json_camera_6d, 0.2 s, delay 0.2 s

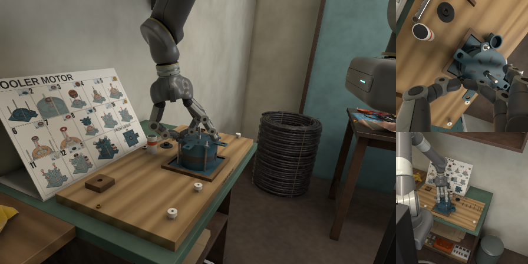R -53 13 729, 12 91 39, 98 -16 7, 2, tips 0 -14 158, 30 95 176, 0 12 161, -30 96 176. Camera 379, 6 -94 -34
{"arm": {"position": [-0.053, 0.013, 0.729], "rotation": [-0.130, -0.378, 0.916, 0.984, -0.161, 0.073], "gripper": 0.002, "thumb": [0.000, -0.014, 0.158], "index": [0.030, 0.095, 0.176], "middle": [0.000, 0.012, 0.161], "ring": [-0.030, 0.096, 0.176]}}

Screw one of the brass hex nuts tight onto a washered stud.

{"arm": {"position": [-0.053, 0.015, 0.729], "rotation": [-0.527, -0.282, 0.802, 0.841, -0.307, 0.444], "gripper": 0.009, "thumb": [0.000, -0.017, 0.158], "index": [0.030, 0.096, 0.176], "middle": [0.000, 0.015, 0.161], "ring": [-0.030, 0.096, 0.175]}}
